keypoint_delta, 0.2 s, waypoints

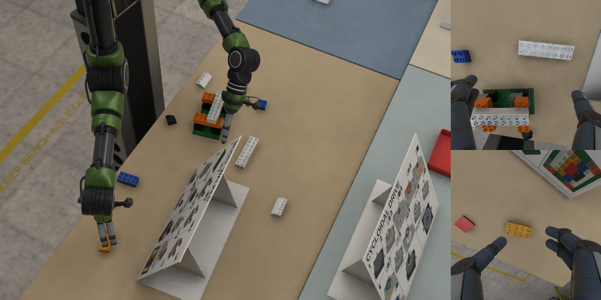R -309 1441 737, 1 99 -13, 26 -13 -96, 63, tips 0 -40 145, 12 40 146, -12 40 146. L 59 1431 1133, 4 100 4, -42 5 -91, 126, tips 0 83 141, 12 -82 142, -12 -82 142. Base. Camera 1536, 2 82 58, 100 -2 0

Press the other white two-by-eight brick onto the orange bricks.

R484509481522499513471501498t500500500m500500500 L538515455492496495495507494t500500500i500499500m500500500 B500500500
